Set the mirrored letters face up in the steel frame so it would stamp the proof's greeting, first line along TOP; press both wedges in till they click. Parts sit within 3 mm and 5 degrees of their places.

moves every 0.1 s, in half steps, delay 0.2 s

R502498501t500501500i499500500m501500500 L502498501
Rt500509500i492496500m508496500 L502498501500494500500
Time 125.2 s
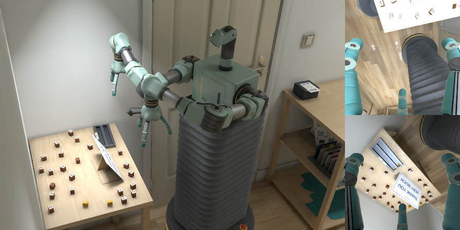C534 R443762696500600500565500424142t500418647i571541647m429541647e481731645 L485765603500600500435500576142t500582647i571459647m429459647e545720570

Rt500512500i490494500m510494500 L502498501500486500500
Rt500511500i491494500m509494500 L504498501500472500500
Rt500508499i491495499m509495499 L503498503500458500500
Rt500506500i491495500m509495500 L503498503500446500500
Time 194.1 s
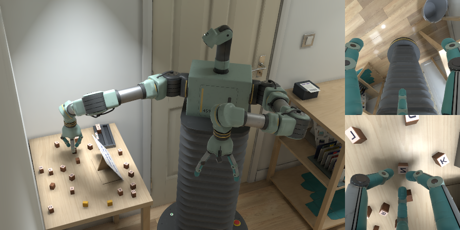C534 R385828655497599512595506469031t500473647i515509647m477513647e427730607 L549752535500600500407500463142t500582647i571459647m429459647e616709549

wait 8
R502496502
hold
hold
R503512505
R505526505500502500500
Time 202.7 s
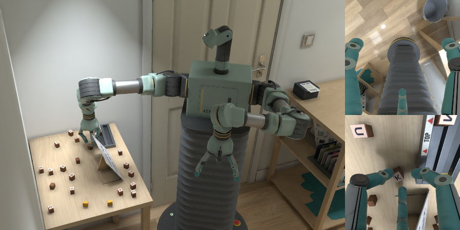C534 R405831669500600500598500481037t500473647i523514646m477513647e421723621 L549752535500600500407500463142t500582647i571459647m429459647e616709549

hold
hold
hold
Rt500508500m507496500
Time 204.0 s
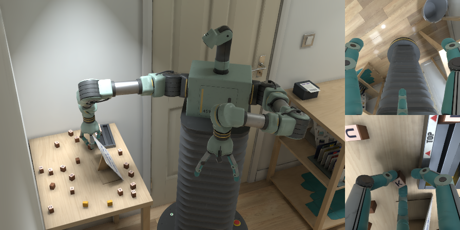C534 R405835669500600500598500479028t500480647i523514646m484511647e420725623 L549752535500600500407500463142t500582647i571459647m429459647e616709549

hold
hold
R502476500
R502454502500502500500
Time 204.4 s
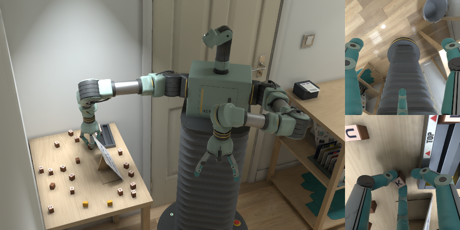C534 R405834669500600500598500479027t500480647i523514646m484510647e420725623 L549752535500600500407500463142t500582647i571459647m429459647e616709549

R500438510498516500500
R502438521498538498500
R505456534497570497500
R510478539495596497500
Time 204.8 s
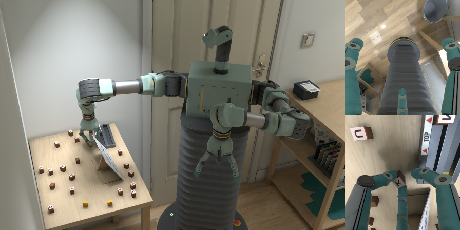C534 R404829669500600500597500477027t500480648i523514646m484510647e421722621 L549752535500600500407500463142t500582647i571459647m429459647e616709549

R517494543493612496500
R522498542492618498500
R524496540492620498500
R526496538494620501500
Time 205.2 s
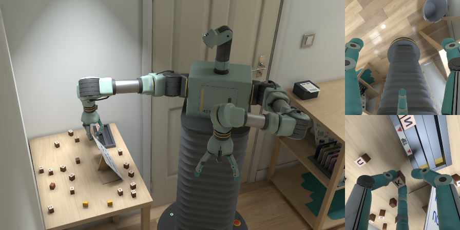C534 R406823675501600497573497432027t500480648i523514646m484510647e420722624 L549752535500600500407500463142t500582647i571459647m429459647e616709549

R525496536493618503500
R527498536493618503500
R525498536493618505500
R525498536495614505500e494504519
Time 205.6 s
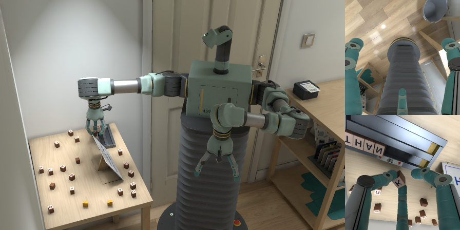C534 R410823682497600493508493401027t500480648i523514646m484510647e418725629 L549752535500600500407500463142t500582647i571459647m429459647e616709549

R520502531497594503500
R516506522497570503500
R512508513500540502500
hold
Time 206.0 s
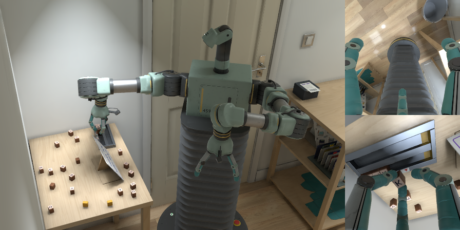C534 R413823688490599494443489418027t500480648i523514646m484510647e417727633 L549752535500600500407500463142t500582647i571459647m429459647e616709549

hold
hold
R499510504498496498500
R497524505497494493500
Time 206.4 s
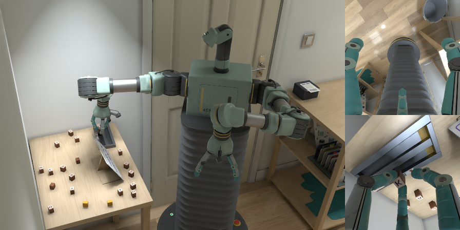C534 R414825689488599496430489430027t500480648i523514646m484510647e416728634 L549752535500600500407500463142t500582647i571459647m429459647e616709549

R496528507
R499522506
R503510505
hold
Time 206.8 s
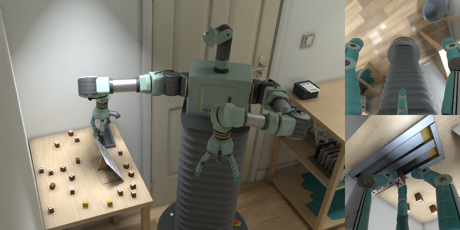C534 R414828690491599495431490428027t500480648i523514646m484510647e416729637 L549752535500600500407500463142t500582647i571459647m429459647e616709549

R503500503501500496500
R502500502504500493500
R498504502505500487500
R494506501506500481500
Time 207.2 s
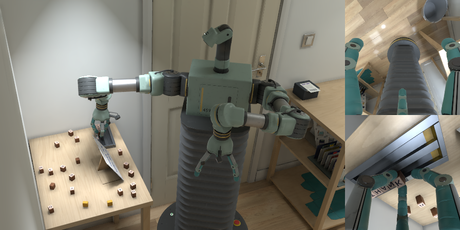C534 R414830690492600495431490428027t500480648i523514646m484510647e416729638 L549752535500600500407500463142t500582647i571459647m429459647e616709549

R494508501506500481500
R493506503506500483500
hold
R500500502
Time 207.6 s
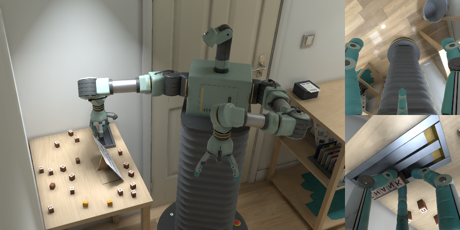C534 R413832690502600498431500428027t500480648i523514646m483510647e416730636 L549752535500600500407500463142t500582647i571459647m429459647e616709549

hold
hold
hold
Rt500500499m500500499
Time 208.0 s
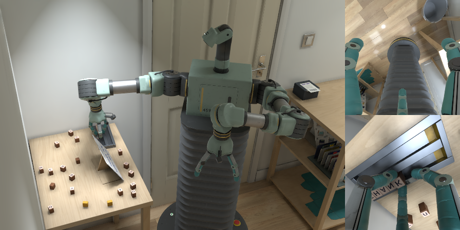C534 R413832690506600500431504428027t500480648i523514646m483510647e416731636 L549752535500600500407500463142t500582647i571459647m429459647e616709549

Rt500501500m501500500
Rt500499500i501501500m499501500
R502492500t500498500i503502500m498501500
R502476500t500496500i504502500m497501500
R500460498500498500500t500493499i504502500m495502499
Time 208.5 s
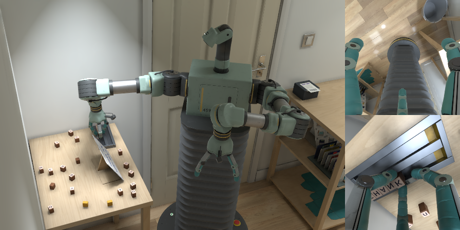C534 R413832690506600500431504428029t500479648i523514646m483511647e416731636 L549752535500600500407500463142t500582647i571459647m429459647e616709549

R487458485500492500500t500495499i501500500m496502500
R469468465500486502500t500498499i498499500
R441482432500474502500i496497500
R422490405500464502500
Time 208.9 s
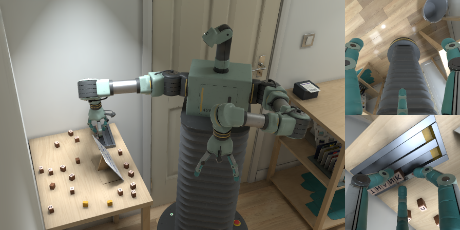C534 R412827690506600500432504427039t500473647i527516646m478512646e417729632 L549752535500600500407500463142t500582647i571459647m429459647e616709549

R415496383500456502500
R416496378500454502500
R425496373499454504500
R431496373497456503500
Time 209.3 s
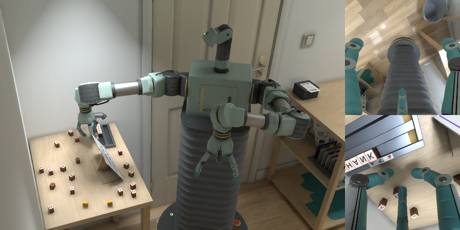C534 R400825675505600501448503415037t500473647i523513646m477513647e420728621 L549752535500600500407500463142t500582647i571459647m429459647e616709549

R440498368497456503500
R447498366498456502500
R456496362500454502500e535510444
R463496359497454503500e534510448
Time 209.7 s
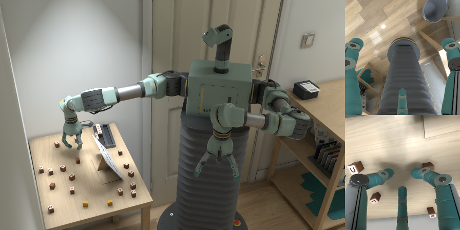C534 R386825652503600501473502404037t500473647i523513646m477513647e426728609 L549752535500600500407500463142t500582647i571459647m429459647e616709549

R470496356497454503500e532508454
R476494354497456503500
R481496349498456502500
R485498351498456502500
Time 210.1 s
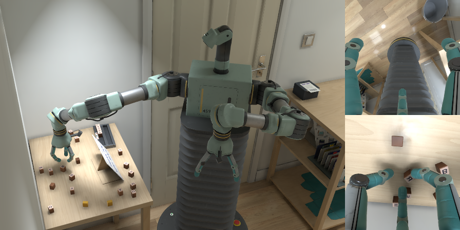C534 R379825626502600501501501400037t500473647i523513646m477513647e432730600 L549752535500600501407500463142t500582647i571459647m429459647e616709549

R488510375498464502500
R490520406498474502500
R495518448498486502500
hold
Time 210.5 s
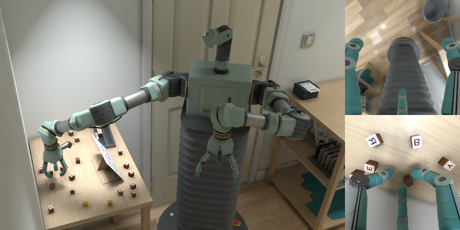C534 R375826600501600501527501404037t500473647i523513646m477513647e437734593 L549752534500600500407500463142t500582647i571459647m429459647e616709549

hold
hold
hold
R502512500500506502500
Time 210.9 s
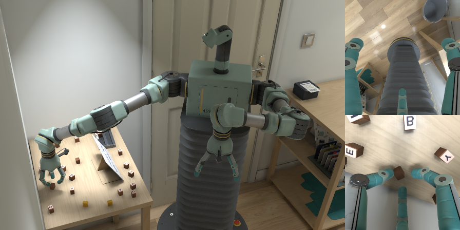C534 R374829593500600500533500406037t500473647i523513646m477513647e437738593 L548752535500600500407500463142t500582647i571459647m429459647e616709549

R502528498500510502500
R502536500
R503530503
R503516503500502500500
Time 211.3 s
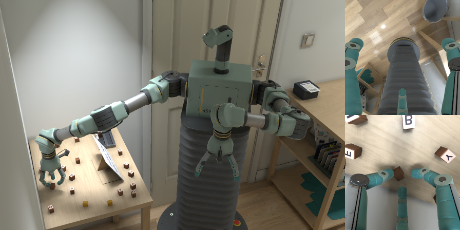C534 R374831593500600500531500405037t500473647i523513646m477513647e438740593 L549752535500600500407500463142t500582647i571459647m429459647e616709549

hold
hold
hold
hold
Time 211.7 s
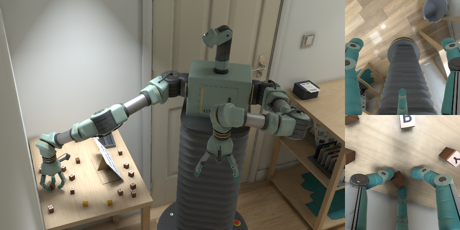C534 R374835593500600500528500404037t500473647i523513646m477513647e437744594 L549752535500600500407500463142t500582647i571459647m429459647e616709549

Rt500508500m506496500
hold
Rm505497500
hold
Rt500502500m504498499
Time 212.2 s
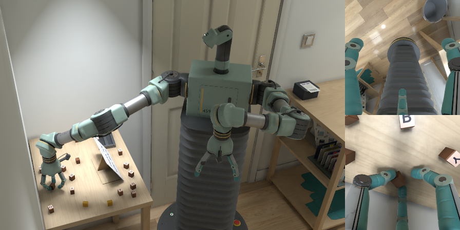C534 R374835593500600500528500404030t500479647i523513646m481511647e437744594 L549752535500600500407500463142t500582647i571459647m429459647e616709549

Rt500503499m505497498
Rt500504499m506496497
Rt500505499m506495497
Rt500505498m505494497
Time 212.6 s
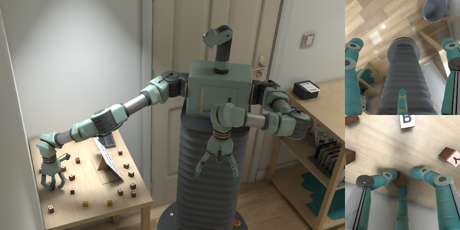C534 R374835593500600500528500404028t500480647i523513646m483511647e437744594 L549752535500600500407500463142t500582647i571459647m429459647e616709549

Rm504492497
hold
hold
R502476502
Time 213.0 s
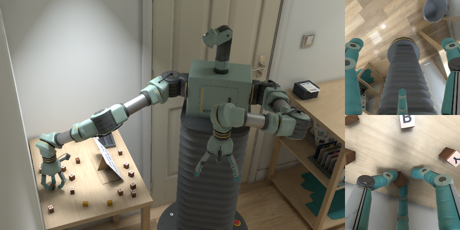C534 R374835593500600500528500404027t500481647i523513646m484511647e437744594 L549752535500600500407500463142t500582647i571459647m429459647e616709549

R503454507
R503432525498506500500
R506430550498514500500e496434499
R509448592498526502500
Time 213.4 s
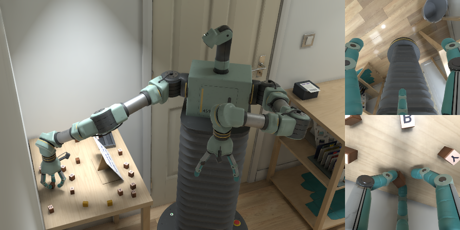C534 R374833593500600500528500404027t500480647i523513646m484510647e438742593 L549752535500600500407500463142t500582647i571459647m429459647e616709549

R514474626498536502500
R521492648498544502500
R527496649496544501500
R536496645496544501500e471476541
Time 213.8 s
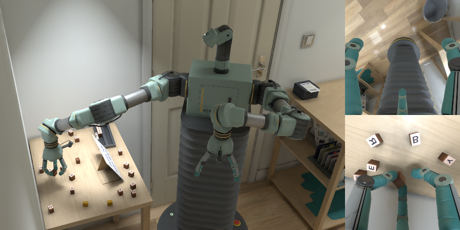C534 R375823606499600499515499401027t500480647i523513646m484510647e436730594 L549752535500600500407500463142t500582647i571459647m429459647e616709549

R543496642496544501500e467478548
R552496638498546502500e469480549
R559496635498546502500
R566498631497544503500
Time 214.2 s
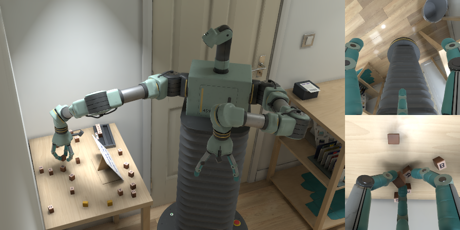C534 R380823632498600496488496401027t500480647i523513646m484510647e430725602 L548752535500600500407500463142t500582647i571459647m429459647e616709549

R572498630497544503500
R580498624499544504500
R588496621500544502500
R596496617500544502500
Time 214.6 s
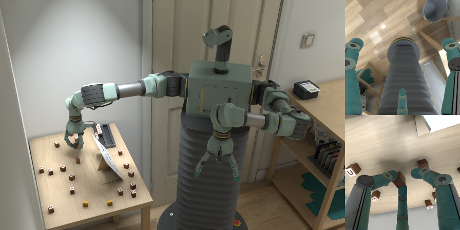C534 R391824655494600495461493408027t500480647i523513646m484510647e425722612 L549752535500600500407500463142t500582647i571459647m429459647e616709549

R599498611498544502500
R587506590500536502500
R566512565500526502500
R539512535500514502500
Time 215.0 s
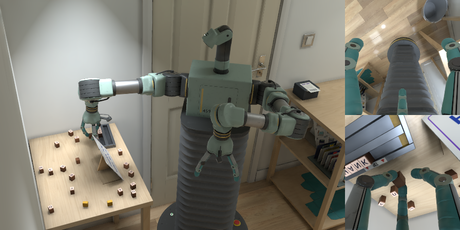C534 R407823676492600497438492422027t500480647i523513646m484510647e420723623 L549752535500600500407500463142t500582647i571459647m429459647e616709549

hold
hold
hold
hold
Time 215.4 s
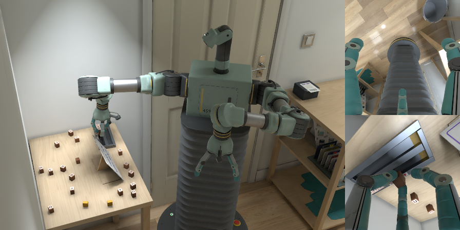C534 R415826685490599497429491430027t500480647i523513646m484510647e417725631 L549752535500600500407500463142t500582647i571459647m429459647e616709549

R499510504498496500500
R499522506496494501500
R498528508
R500522508
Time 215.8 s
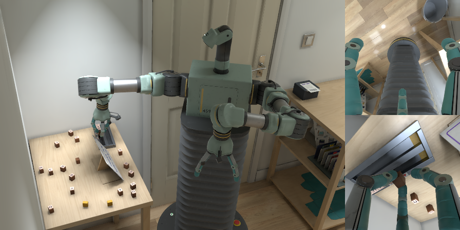C534 R415826685490599497429491430027t500480647i523513646m484510647e417725631 L549752535500600500407500463142t500582647i571459647m429459647e616709549

R503512505500498500500
hold
R504500501501500496500
R502500500502500492500
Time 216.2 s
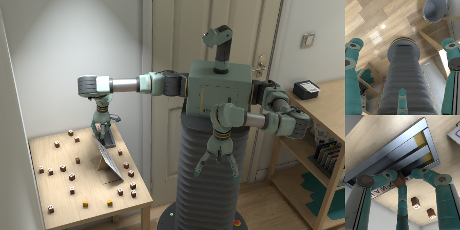C534 R415831686490599495431490428027t500480647i523513646m484510647e416727636 L549752535500600500407500463142t500582647i571459647m429459647e616709549

R498502500505500485500
R494502501506500481500
R493502503506500481500
R495502505505500485500e501500494
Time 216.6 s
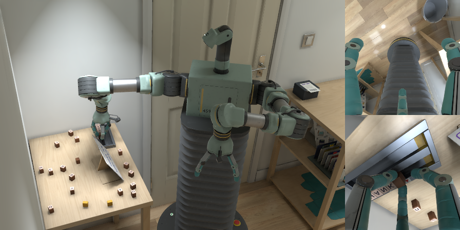C534 R415831686494600496431493428027t500480647i523513646m483510647e416728635 L549752535500600500407500463142t500582647i571459647m429459647e616709549

R497500503504500491500
hold
hold
hold
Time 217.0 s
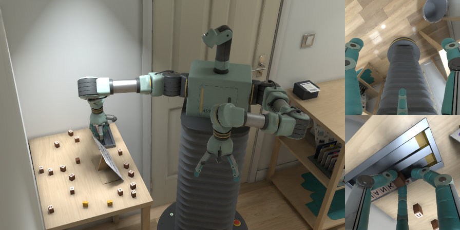C534 R414832686505600500431503428027t500480647i523513646m483510647e417728633 L549752535500600500407500463142t500582647i571459647m429459647e616709549

Rt500501500m500499500
Rt500501500m501500500
Rt500499500i501500500m499500500
R502494502t500498500i502501500m499501500
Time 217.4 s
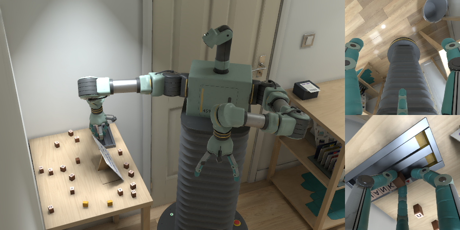C534 R414832686505600500431504428028t500480647i523513646m483510647e417728633 L549752535500600500407500463142t500582647i571459647m429459647e616709549

R502478500t500497499i504502500m497501499
R502456498t500496499i504502500m496502499
R503428478500494500500t500495500i501501500m495502500
R503408449500488500500i498499500
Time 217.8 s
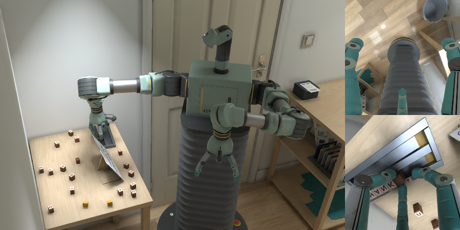C534 R414830686505600500431504428033t500477647i525514646m481511647e417728633 L549752535500600500407500463142t500582647i571459647m429459647e616709549

R502394404500480502500i496498500
R505390370500474502500
R510390351498468502500t500500499
R517392346498466502500e611412366
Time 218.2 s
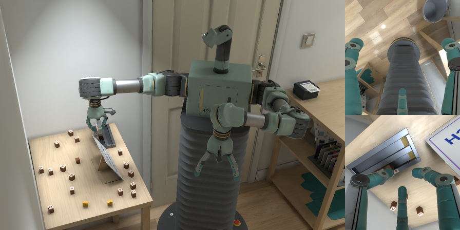C534 R414815675504600501437503423038t500473647i524513646m477513647e421720620 L549752535500600500407500463142t500582647i571459647m429459647e616709549

R526392350498466502500e627410378
R534396354500468502500e640416391
R541422357500468502500
R547458357498468500500
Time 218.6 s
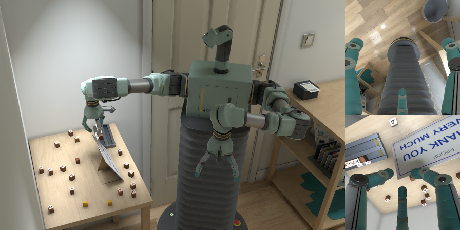C534 R416796647503600501454502411037t500473646i523513646m477513647e440705596 L549752534500600500407500463142t500582647i571459647m429459647e616709549

R555508358498466500500
R562546362498466500500
R572578366498466502500e621566424
R580594368498466502500e625580433
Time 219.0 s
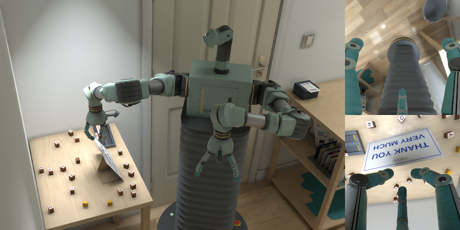C534 R425790622502600501472502404037t500473646i523513646m477513647e464698579 L549752535500600500407500463142t500582647i571459647m429459647e616709549

R587604371498468502500e633590441
R592606379498468502500e635596453
R581606401496474501500e611596469
R562602430496480501500e580592482
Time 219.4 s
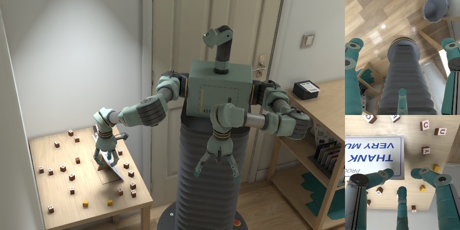C534 R438807598500600501493501400037t500473646i523513646m477513647e487711566 L549752535500600500407500463142t500582647i571459647m429459647e616709549

R535584462
R515562487
R502532498
hold
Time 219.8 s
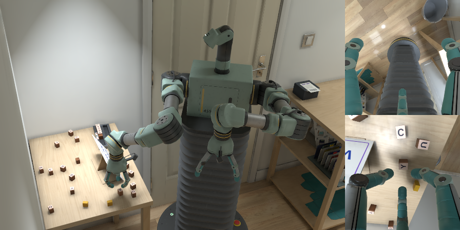C534 R449825585500600500504500400037t500473646i523513646m477513647e503727562 L549752534500600500407500463142t500582647i571459647m429459647e616709549

hold
hold
R500512502
R500528502502500500500
R500536502
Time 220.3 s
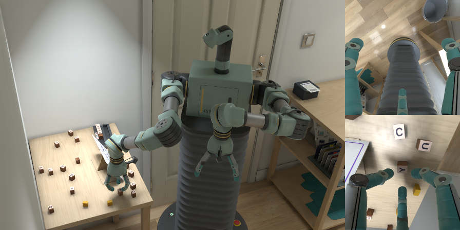C534 R449828585500600500504500400037t500473646i523513646m477513647e503731562 L549752535500600500407500463142t500582647i571459647m429459647e616709549

R502530502
R502518502
hold
hold
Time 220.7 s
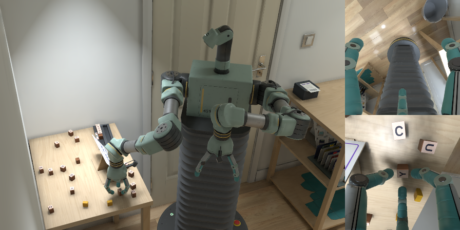C534 R448833585500600501504501400037t500473646i523513646m477513647e503737562 L549752535500600500407500463142t500582647i571459647m429459647e616709549

hold
Rt500508501i494497501
hold
Rt500506500i495497500
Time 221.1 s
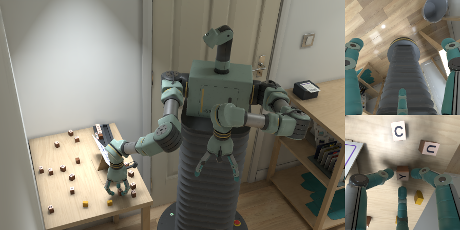C534 R449834585500600500504500400036t500473646i523513646m477513647e503738562 L549752535500600500407500463142t500582647i571459647m429459647e616709549

hold
Rt500502499i497498499
Rt500503499i495497498
Rt500504499i494496497
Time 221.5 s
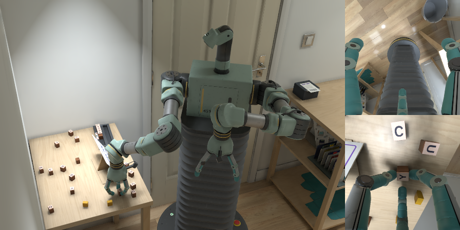C534 R448834585500600500504500400029t500480647i518511647m477513647e503738562 L549752535500600500407500463142t500582647i571459647m429459647e616709549

Rt500505499i494495497
Rt500505498i494494497
Ri495493497
hold
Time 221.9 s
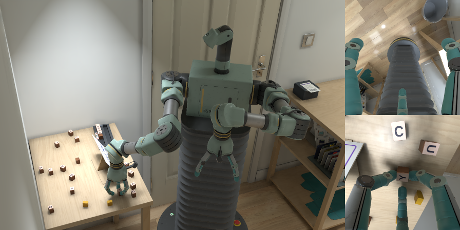C534 R448834585500600500504500400027t500481647i516511647m477513647e503738562 L549752535500600500407500463142t500582647i571459647m429459647e616709549

hold
R502476502
R502452502e500458498
R502422502500492500500e502426498
